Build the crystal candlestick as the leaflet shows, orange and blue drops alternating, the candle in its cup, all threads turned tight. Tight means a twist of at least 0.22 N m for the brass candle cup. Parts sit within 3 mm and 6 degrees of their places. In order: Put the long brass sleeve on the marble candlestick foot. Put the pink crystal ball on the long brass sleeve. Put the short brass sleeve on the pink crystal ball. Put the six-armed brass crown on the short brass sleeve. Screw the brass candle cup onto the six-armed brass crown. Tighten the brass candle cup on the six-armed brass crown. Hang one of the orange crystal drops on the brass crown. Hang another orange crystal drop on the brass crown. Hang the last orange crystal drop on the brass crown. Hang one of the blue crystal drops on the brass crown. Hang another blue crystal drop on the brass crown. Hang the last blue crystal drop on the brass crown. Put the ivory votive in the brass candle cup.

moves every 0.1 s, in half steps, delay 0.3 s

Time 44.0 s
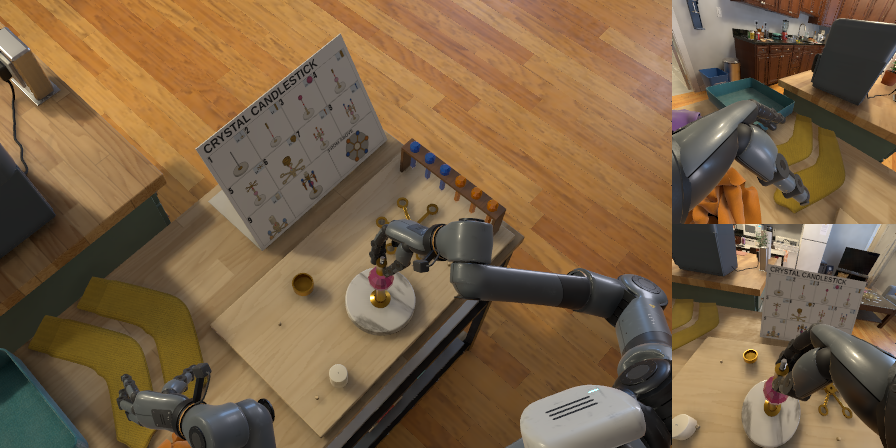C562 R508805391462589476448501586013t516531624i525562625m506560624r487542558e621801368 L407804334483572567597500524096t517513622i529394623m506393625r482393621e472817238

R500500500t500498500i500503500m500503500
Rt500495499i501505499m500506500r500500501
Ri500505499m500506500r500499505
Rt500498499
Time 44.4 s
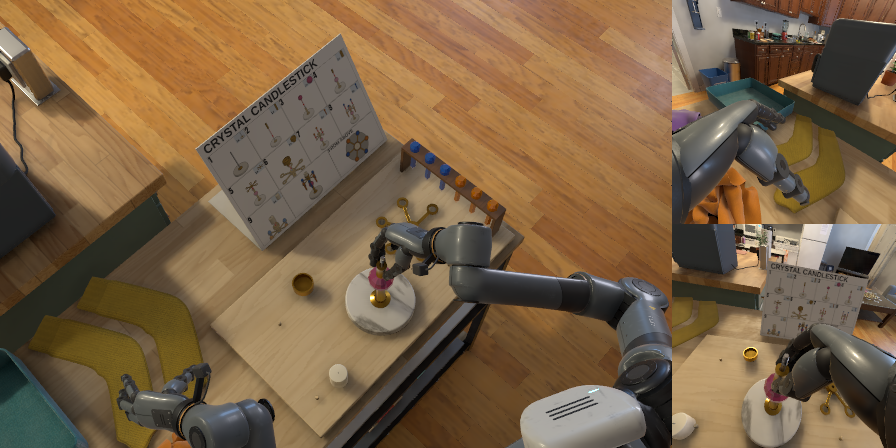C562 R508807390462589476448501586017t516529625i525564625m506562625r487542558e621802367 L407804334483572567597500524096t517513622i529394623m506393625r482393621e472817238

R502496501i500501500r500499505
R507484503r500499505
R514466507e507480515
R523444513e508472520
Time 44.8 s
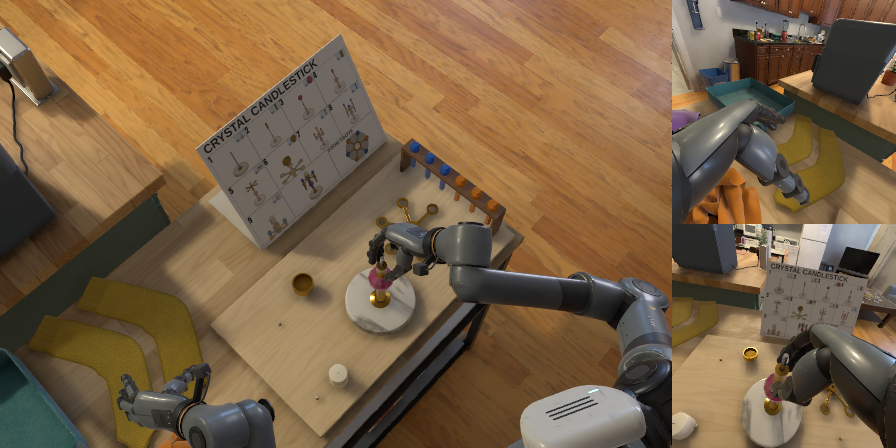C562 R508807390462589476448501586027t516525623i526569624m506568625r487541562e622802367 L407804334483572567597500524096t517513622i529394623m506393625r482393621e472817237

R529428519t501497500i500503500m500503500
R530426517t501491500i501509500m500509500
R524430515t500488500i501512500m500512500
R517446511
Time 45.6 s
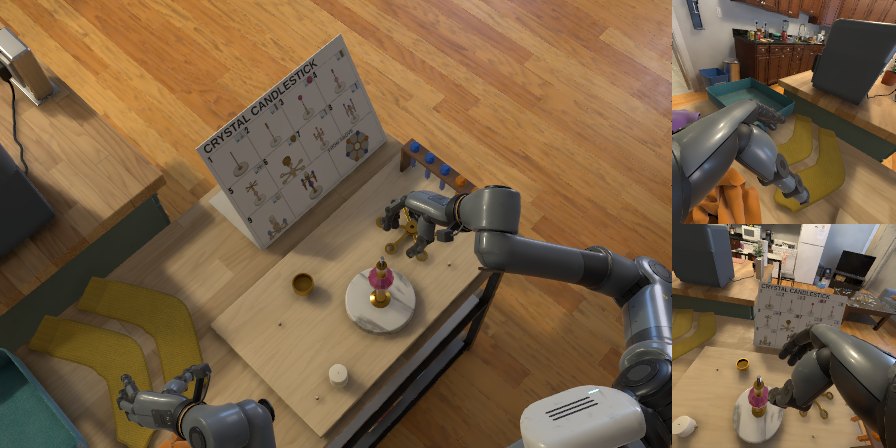C562 R516785395461589476448500586050t516514623i527580625m506580625r487540566e623793373 L407804334483572567597500524096t517513622i529394623m506393625r482393621e472817238

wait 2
Rt500497501i500504501m500495498
Rt500490501i501512501m500482489
Rt501481500i502519500m500469472
Rt501479498i502519498m500470459
Rt500484497i501513498m500484466
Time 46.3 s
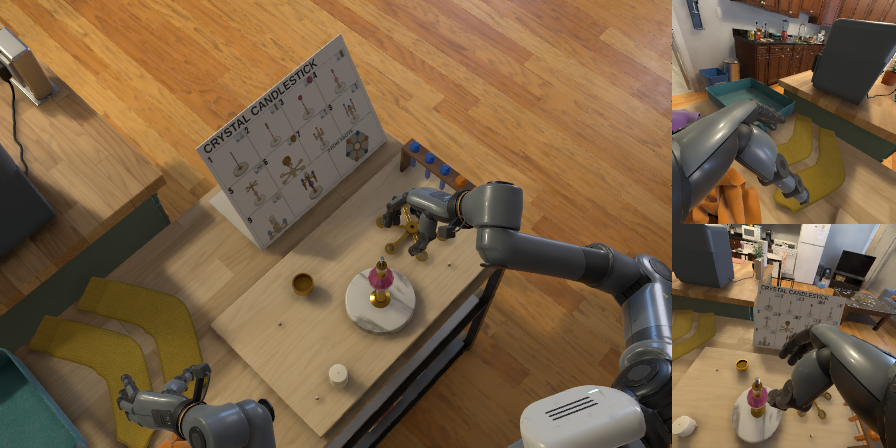C562 R517784396462589476448501586052t516512624i527582625m506580624r487540566e623792373 L407804334483572567597500524096t517513622i529394623m506393625r482393621e472817238

Rt500492498m500494480
Rm500499492
hold
hold
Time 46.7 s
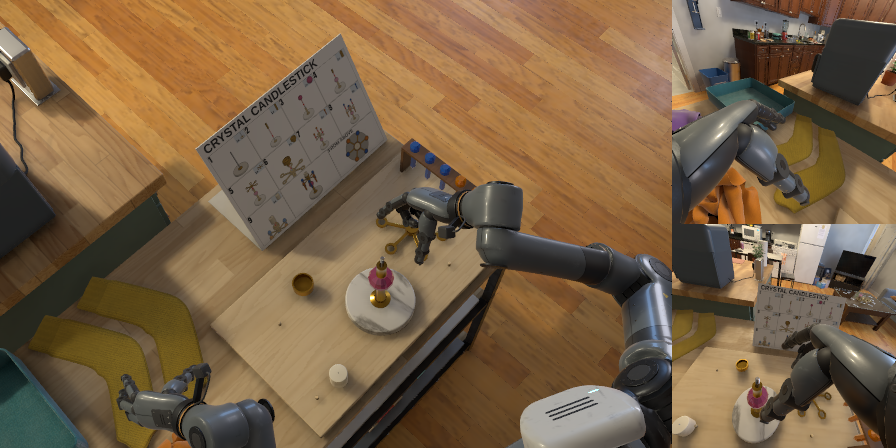C562 R517784396462589476448501586070t517489622i529605624m506545580r487540566e623792373 L407804334483572567597500524096t517513622i529394623m506393625r482393621e472817238

hold
hold
R504512508498506499500t500512502i499495502
R507526515498514499500t500517502i499489502
R513546528497522501500t500516501i499489501
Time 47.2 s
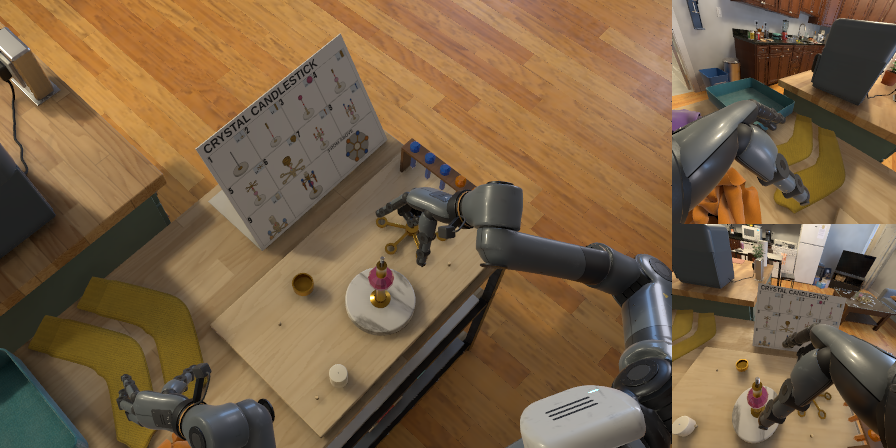C562 R517784396462589476448501586071t517487622i529606624m506544575r487540566e623793373 L407804334483572567597500524096t517513622i529394623m506393625r482393621e472817238

R518560539497530503500t500511500i499489500
R520570544497536503500t500511500i499491500
R517570545497536503500t500508500i499490500
R517572545495536502500t500507500i499490500
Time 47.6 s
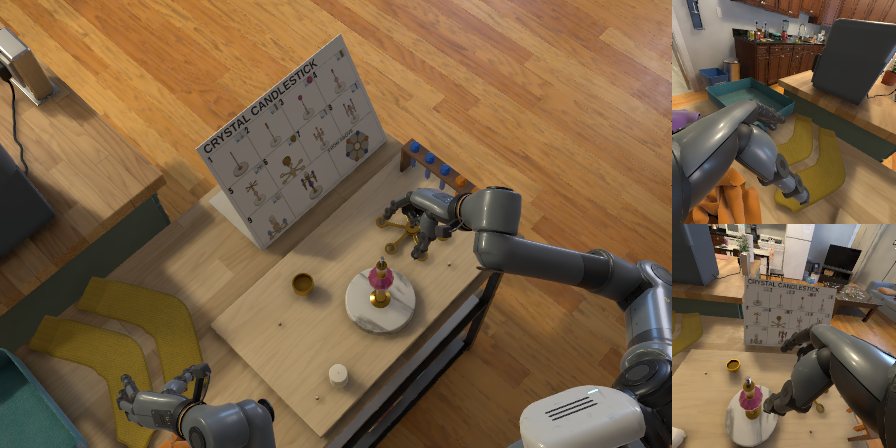C562 R519791401459589480459502591048t517504624i528594625m506544575r487540566e625795371 L407804334483572567597500524096t517513622i529394623m506393625r482393621e472817238

R517572545497538503500i499491500
R517572545497538501500t500501500i500496500
R517572545497536501500t500501500i500497500
R519574546497536503500t500498500i500497500e494520481
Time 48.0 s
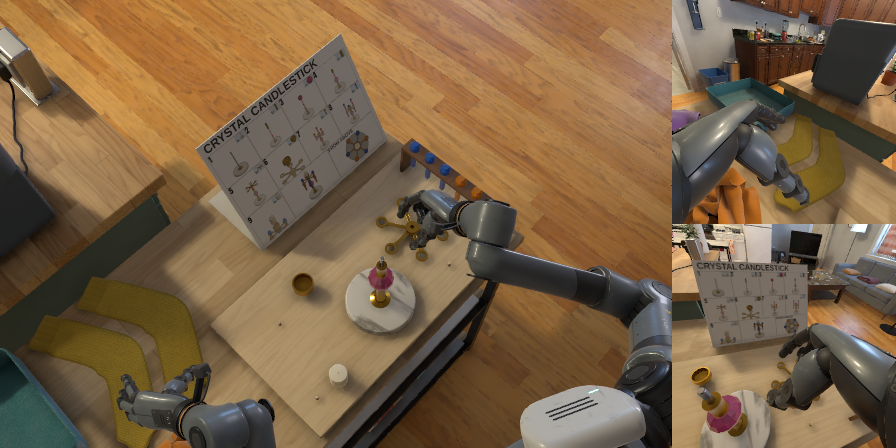C562 R523807411452587489485505599032t517514624i527581625m506544575r487540566e628801365 L407804334483572567597500524096t517513622i529394623m506393625r482393621e472817238

R519572546497536503500t500503500i499493499m500500498r500500499
R518570543497536503500t500501500i500498500m500500499r500500501
R516570542497536503500i500502500
R515564540497532501500m500500501r500500501
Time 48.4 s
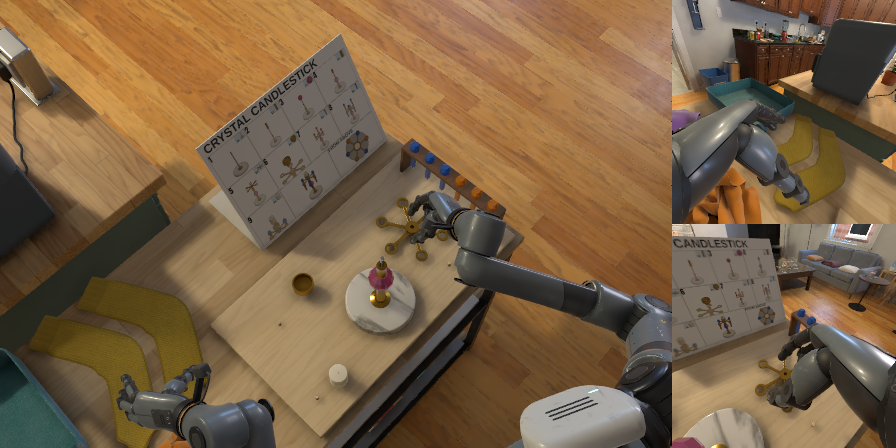C562 R527822421449586500512507599030t517514624i526577625m506544575r487540566e627807360 L407804334483572567597500524096t517513622i529394623m506393625r482393621e472817238

R513552533497528501500
R509536522497520501500
R505524515500512500500e491502501
R504512508500506500500
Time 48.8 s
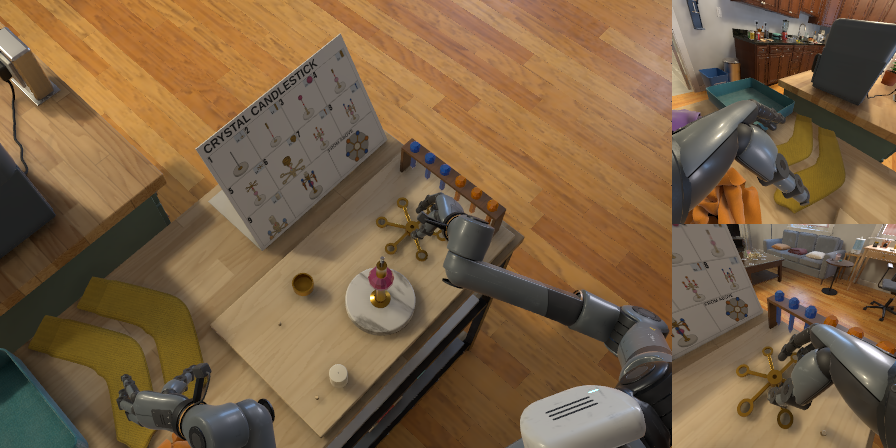C562 R530836430449586510536510593028t517516624i526577625m506544575r487540567e623811357 L407804334483572567597500525096t517513622i529394623m506393625r482393621e472817238

hold
hold
hold
hold
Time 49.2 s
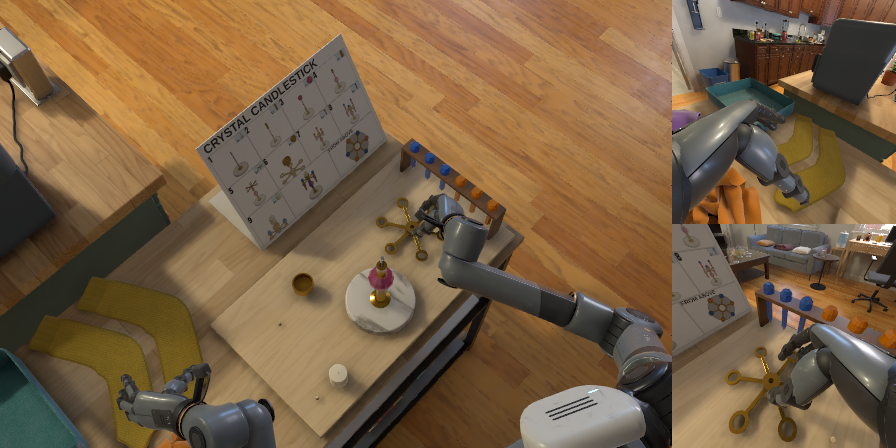C562 R531841433450585513543512590028t517516624i526577625m506544575r487540567e621812356 L407804334483572567597500524096t517513622i529394623m506393625r482393621e472817238

R491512501
R484526503500498500500
R484530503
R489528502t500503500i500497500
R496524500t500506500i500494500
R499520497
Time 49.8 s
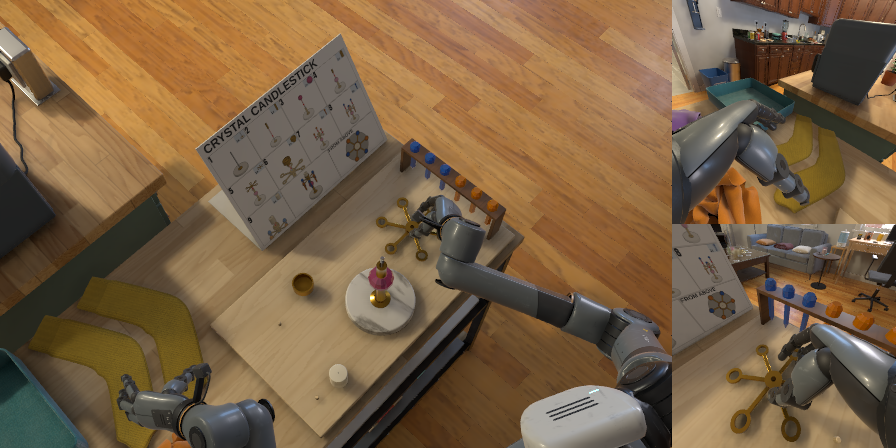C562 R530844433450586513543512590028t517516624i526577625m506544575r487540567e619813356 L407804334483572567597500524096t517513622i529394623m506393625r482393621e472817238

R501514498t500505500i500494500
Rt500504500i500494500
Rt500504500i500494500
Rt500505500i500494500
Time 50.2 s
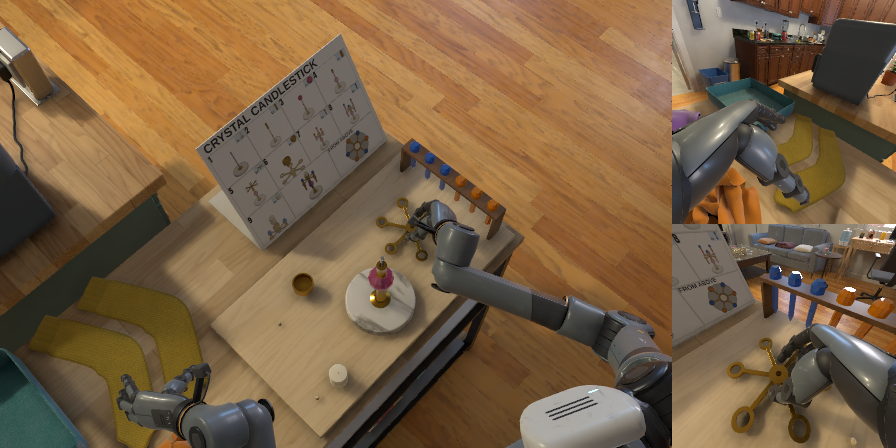C562 R528849433450586513542512590021t517520624i526572625m506544575r487540567e618814355 L407804334483572567597500524096t517513622i529394623m506393625r482393621e472817238

Rt500505500i499493500
Rt500502499i500497499
Rt500506498i499492497m500500499r500500499
R500500500t501511497i499488496m500500497r500500497
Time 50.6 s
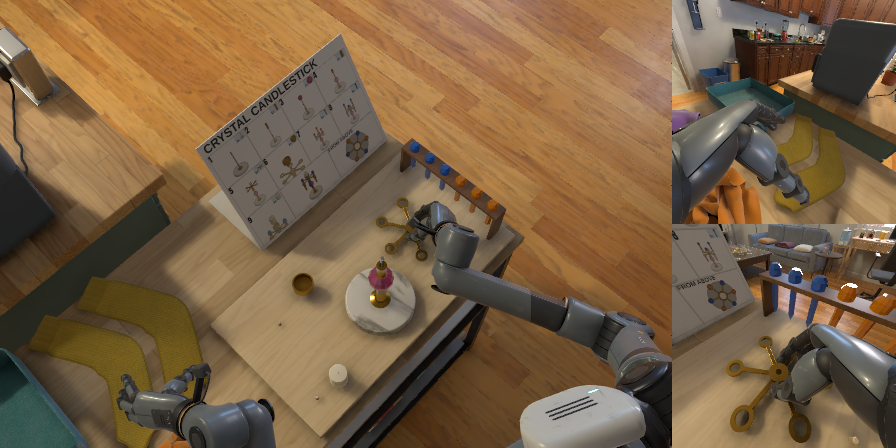C562 R528850433450586513542512590015t517524624i525566626m506544575r487540567e618814355 L407804334483572567597500524096t517513622i529394623m506393625r482393621e472817238

Rt502515496i499486495
Rt502514497m500500497r500500497
Rm500500497r500500497
Ri499487496m500500497r500500497
